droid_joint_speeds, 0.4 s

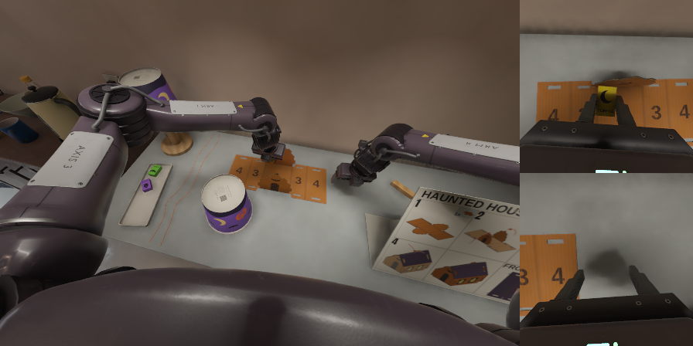R joints 100 52 -122 99 -56 -11 -42, 532 -288 41, 26 -5 -97, -5 -100 3, 80. L joints 92 16 -106 84 -60 -17 -37, 593 12 82, 41 -8 -91, -21 -98 -1, 31. Torso joints 697. Base. Camera 129 6 617, 58 6 -81, 10 -99 0

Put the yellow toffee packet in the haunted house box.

[0.02, 0.00, 0.01, 0.01, -0.02, 0.01, 0.01, 0.28, -0.14, -0.50, -0.03, -0.41, 0.02, -0.03, 0.11, 0.74, -0.007, 0.000, 0.000, 0.000]
